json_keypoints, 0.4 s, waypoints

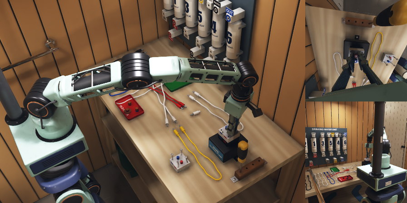R 597 -316 986, -3 9 -100, -93 -37 0, 13. Base. Camera -32 -977 2037, 31 64 -70, 86 -50 -9
{"arm": {"points": [601.3, -325.9, 1105.9, 612.5, -309.5, 986.4, 581.9, -321.8, 986.4]}, "base": [0.0, 0.0, 0.000]}

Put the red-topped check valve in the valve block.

{"arm": {"points": [601.6, -325.6, 1101.8, 606.5, -311.6, 982.3, 588.0, -319.5, 982.3]}, "base": [0.0, -0.2, 0.000]}
